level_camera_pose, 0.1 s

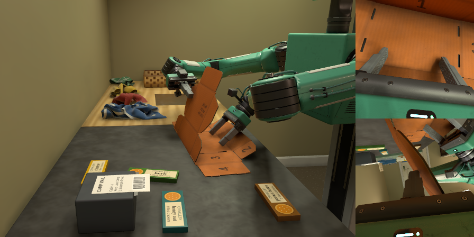R 45 227 1091, 33 37 -87, 93 0 36, 0. L 144 364 1016, -70 70 -14, -20 0 98, 103. Base. Camera 382, 0 28 96, 100 0 0
R511557523533537413593500536000 L536591504430570486480500598103 B500500500

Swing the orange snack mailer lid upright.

R500555521533533411594500535000 L536595504432572486480500598103
